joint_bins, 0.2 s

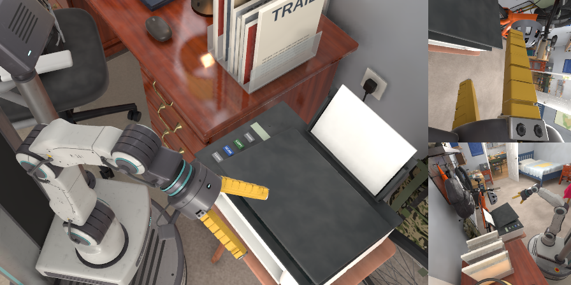R joints 13 -7 72 63 -90, 458 -89 228, 78 -17 -60, 59 -13 80, 101. Torso joints 24. Camera 451 -405 998, -8 53 -84, 99 16 0

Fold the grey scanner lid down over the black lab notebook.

done
